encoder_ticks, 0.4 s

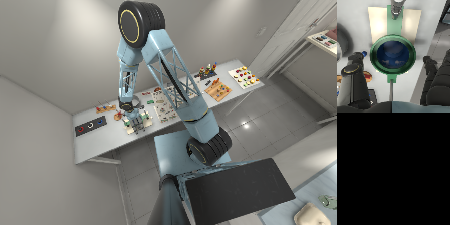R joints -24 50 24 120 -57 22 -96, 446 378 89, 0 0 -100, -98 -19 0, 152, tips 0 -92 176, 30 125 157, 0 90 178, -30 124 157. Torso joints 703. Base. Camera 2 190 984, 44 -10 -89, -22 -97 0
1779,2615,2325,3416,1402,2298,952,152,0,-92,176,30,125,157,0,90,178,-30,124,157,703,0,0,2048

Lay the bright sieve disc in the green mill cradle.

1837,2549,2399,3435,1472,2359,911,132,0,-78,176,30,125,157,0,75,178,-30,124,157,703,0,0,2048
